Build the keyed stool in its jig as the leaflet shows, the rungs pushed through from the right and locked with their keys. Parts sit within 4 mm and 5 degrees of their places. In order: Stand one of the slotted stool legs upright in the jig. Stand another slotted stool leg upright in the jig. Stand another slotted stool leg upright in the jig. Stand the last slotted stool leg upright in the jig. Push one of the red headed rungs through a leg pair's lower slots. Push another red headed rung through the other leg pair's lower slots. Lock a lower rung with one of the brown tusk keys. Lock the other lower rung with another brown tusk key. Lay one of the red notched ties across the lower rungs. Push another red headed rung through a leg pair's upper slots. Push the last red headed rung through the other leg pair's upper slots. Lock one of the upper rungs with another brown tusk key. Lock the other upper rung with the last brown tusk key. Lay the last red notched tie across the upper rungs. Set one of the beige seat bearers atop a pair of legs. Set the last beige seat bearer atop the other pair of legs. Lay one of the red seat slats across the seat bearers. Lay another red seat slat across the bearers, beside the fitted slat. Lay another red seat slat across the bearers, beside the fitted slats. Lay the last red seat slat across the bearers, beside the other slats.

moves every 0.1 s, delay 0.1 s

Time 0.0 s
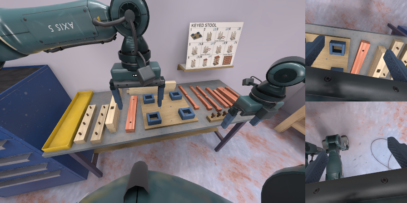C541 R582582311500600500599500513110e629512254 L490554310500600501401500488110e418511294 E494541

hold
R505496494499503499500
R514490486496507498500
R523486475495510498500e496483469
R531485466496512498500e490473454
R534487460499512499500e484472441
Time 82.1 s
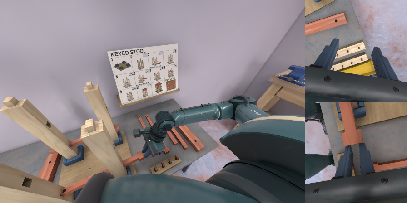C541 R488625299463591481455500589014e581570324 L386573221501600501482501402061e399535149 E475541

R473500487
R474499487
R481499491
R488500494
hold
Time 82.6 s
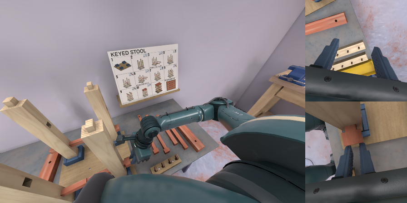C541 R476625293463591481455500589014e568575326 L386573221501600501482501402061e399535149 E475541

R498500499
hold
hold
R507500503
R513500506
R511500505
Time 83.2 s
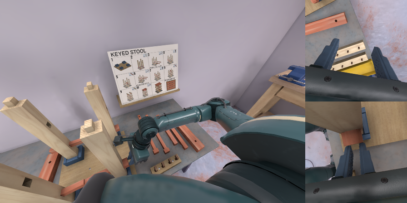C541 R477625293463591482455500589014e571574326 L386573221501600501482501402061e399535149 E475541

R504500502
hold
hold
R511493505
R522485510
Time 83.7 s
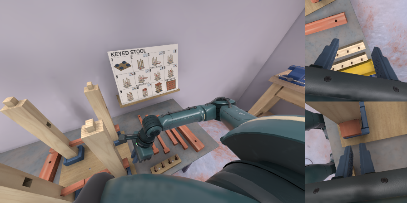C541 R479624294463591481455500589014e574573326 L386573221501600501482501402061e399535149 E475541

R532478515
R537475516
R541474516
R544474514499500499500
R545474512498500499500
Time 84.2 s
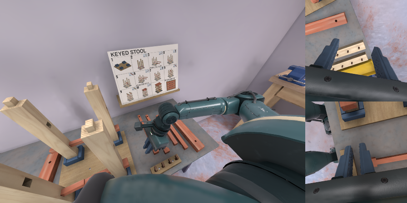C541 R498612302462591482455500590014e596559320 L386573221501600501482501402061e399535149 E475541

R546474510498500499500
R546474508498500499500
R547474507
R547475506499500498500
R548476506499501497500
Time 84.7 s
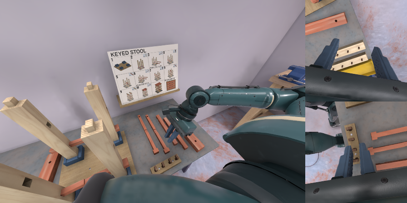C541 R522599307464591479456503590014e617542300 L386573221501600501482501402061e399535149 E475541

R548476506500503494500
R550477506501505490500e516483461
R551477506503507486500e512489465
R551478506504508484500
R552478505506509483500
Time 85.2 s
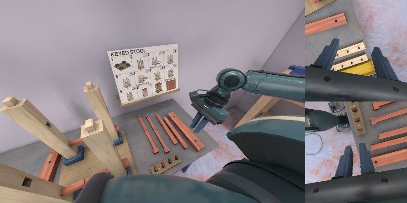C541 R547586311477596485464506593014e625533280 L386573221501600501482501402061e399535149 E475541

R553478506507509483500
R553478505507508485500
R551479505507507488500
R542483503505504493500
R530488501503501497500
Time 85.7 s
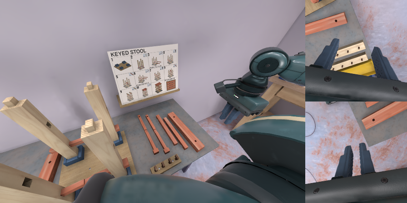C541 R574575314499600499478501598014e628528261 L386573221501600501482501402061e399535149 E475541

R517493501
hold
hold
hold
hold
